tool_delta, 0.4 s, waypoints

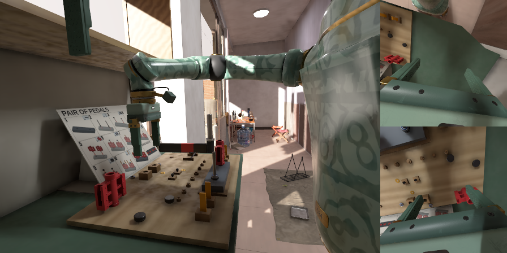R -124 125 562, 1 100 0, -25 0 -97, 104. L -127 -63 164, 0 100 0, -24 0 -97, 110. Base. Camera 1078, -1 13 99, 100 5 0

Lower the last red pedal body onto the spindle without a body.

R429577529500499501500 L500500500500500500500 B500500500
